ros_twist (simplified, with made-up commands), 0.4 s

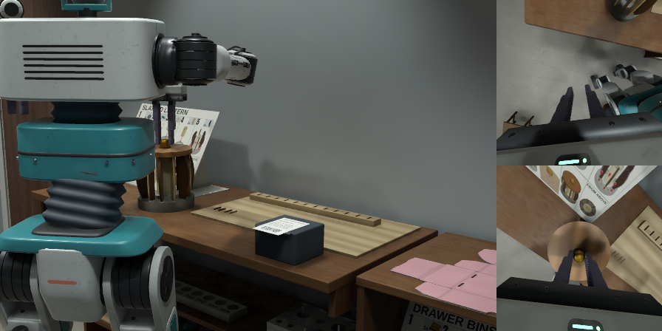R 521 -38 200, 0 0 -100, -8 -100 0, 29. L 300 300 308, 0 0 -100, -26 -97 0, 30. Base. Camera -1257 -539 482, 97 14 -19, 14 -99 0

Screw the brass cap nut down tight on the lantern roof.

right_twist: {linear: {x: 0.000, y: 0.000, z: 0.000}, angular: {x: 0.00, y: 0.00, z: -0.22}}
right_gripper: {position: 0.000}
left_twist: {linear: {x: 0.000, y: 0.000, z: 0.000}, angular: {x: 0.00, y: 0.00, z: 0.00}}
left_gripper: {position: 0.030}
cmd_vel: {linear: {x: 0.000, y: 0.000}, angular: {z: 0.000}}
